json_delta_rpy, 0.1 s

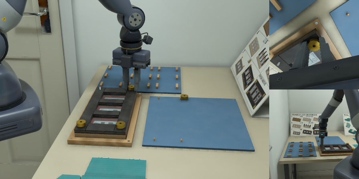R 464 -67 47, -1 1 -100, 60 -80 -1, 24. Base. Camera -37 -962 480, 45 80 -40, 86 -50 -2

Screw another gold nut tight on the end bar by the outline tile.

{"arm": {"position": {"x": 0.1, "y": -0.3, "z": 0.0}, "rotation": {"roll": -0.2, "pitch": 0.1, "yaw": -11.9}, "grip": 0.19}}
